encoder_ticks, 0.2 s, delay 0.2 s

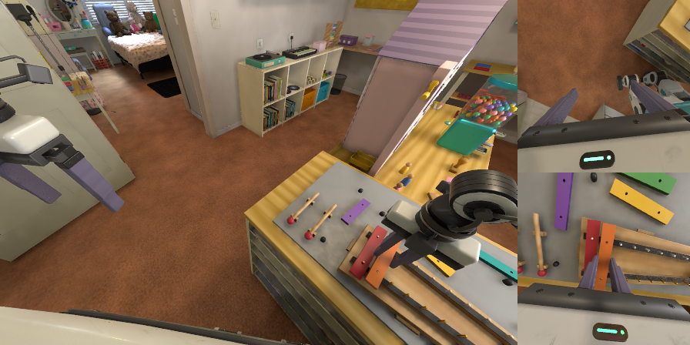R joints 105 70 -120 129 -96 75 97, 337 -292 70, -1 0 -100, -63 -78 1, 27. L joints 128 88 -100 128 109 -110 43, 293 372 259, 0 0 -100, 0 -100 0, 128. Torso joints 365. Base. Head 8 47. Camera 149 11 534, 68 9 -73, 13 -99 0
3245,2844,679,3514,959,2897,3154,27,3505,3047,905,3503,3287,791,2542,128,365,0,0,2048,2135,2578

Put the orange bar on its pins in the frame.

3239,2842,676,3512,953,2891,3154,45,3505,3047,905,3503,3287,791,2542,128,365,0,0,2048,2135,2578
